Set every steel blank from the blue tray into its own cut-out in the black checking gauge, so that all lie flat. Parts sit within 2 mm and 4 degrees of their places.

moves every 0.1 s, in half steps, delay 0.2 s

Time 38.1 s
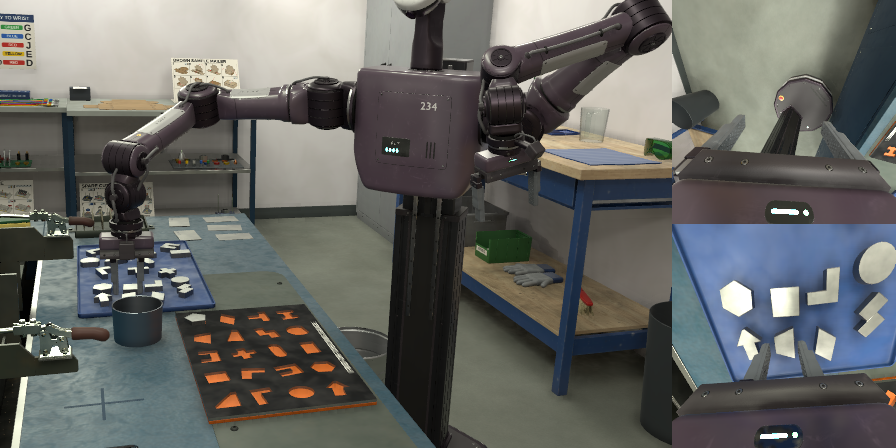C515 R394651646500600500597500525039e422554709 L587589617517596521409523466110e644497628

R503508502
R502504501
hold
hold
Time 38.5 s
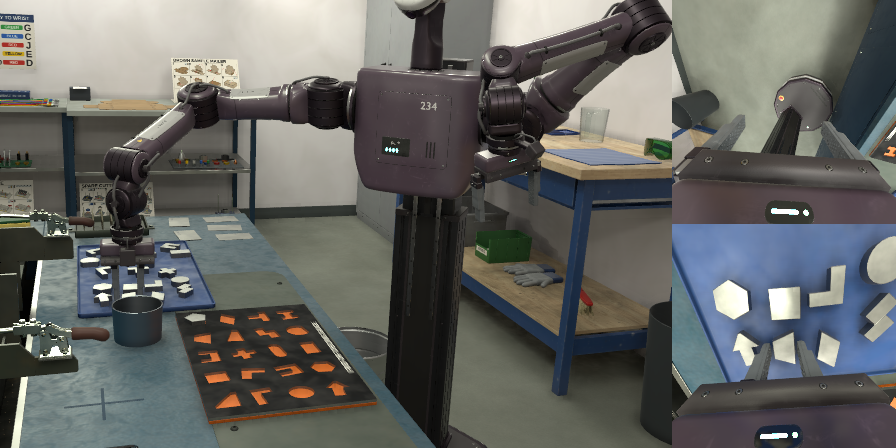C515 R394654646500600500597500525030e422554708 L587589617517596521409523466110e644497628

hold
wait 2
R502482501
R507466498
R532456484500502500500
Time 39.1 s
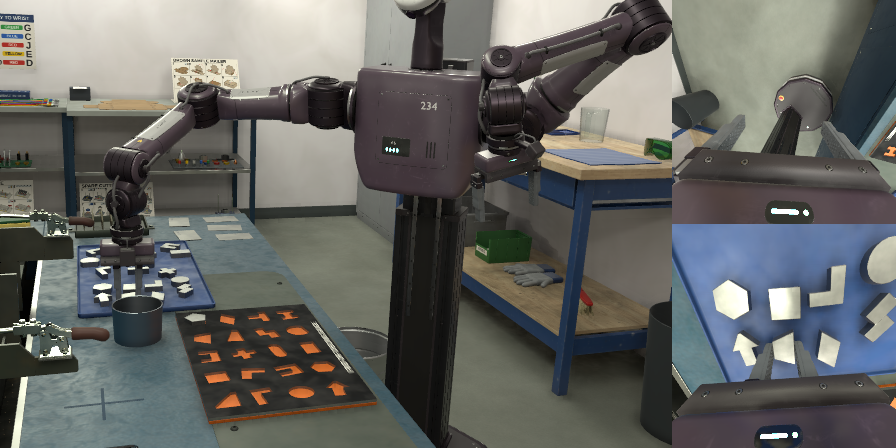C515 R394653646500600500597500525030e422554708 L587589617517596521409523466110e644497628

R558454468
R577464455500504500500
R588478448
R592490446501504498500
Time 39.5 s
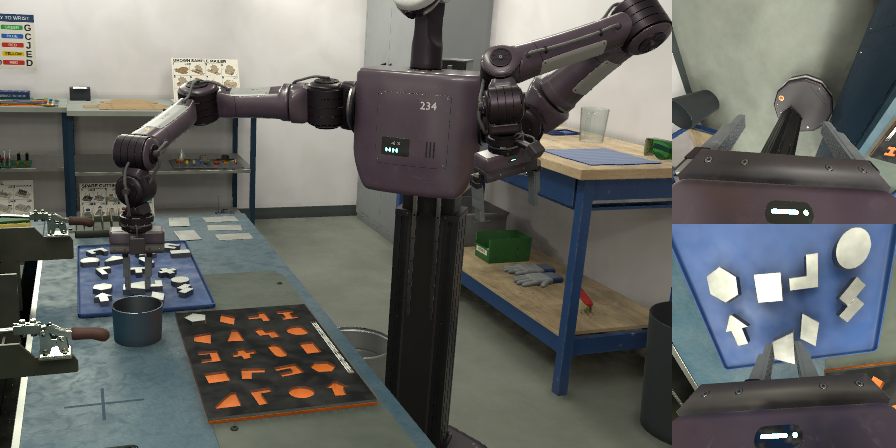C515 R402645641499600499597501524030e422552709 L587589617517596521409523466110e644497628

R592496446501504498500
R586498446500504500500e501500444
R581498447
R568496448500502500500
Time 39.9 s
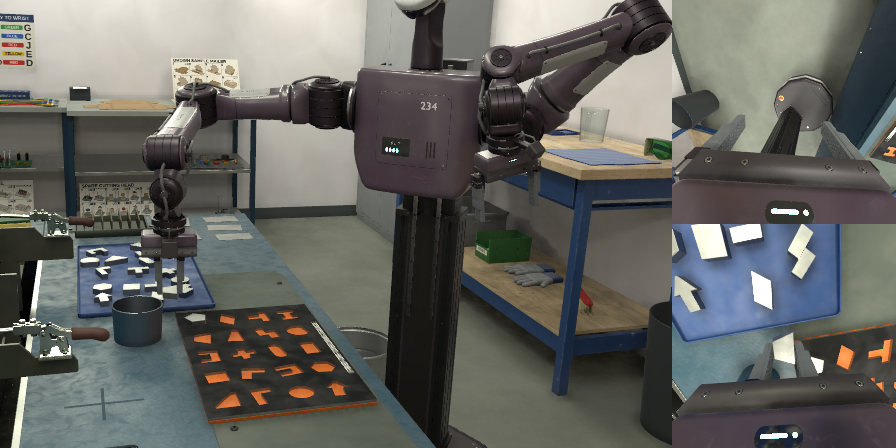C515 R422643629500600500598500521030e422553701 L587589617517596521409523466110e644497628

R559498449500504500500e509498440
R549498447e512490432
R541496441498502499500e516492430
R529498437e520488428
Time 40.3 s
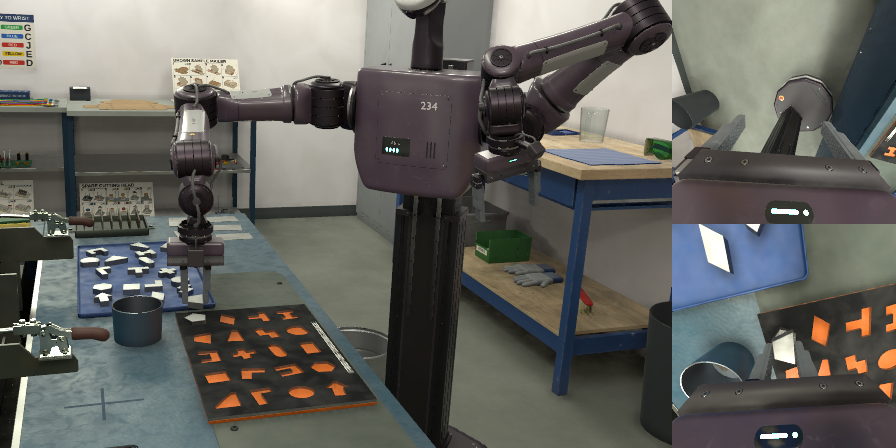C515 R436643618500600500598500519030e424553688 L588589617517596521409523466110e644497628

R518500434500502500500e527482426
R510508438500504500500e529488430
R506516448e528500441
R503522472e519508464
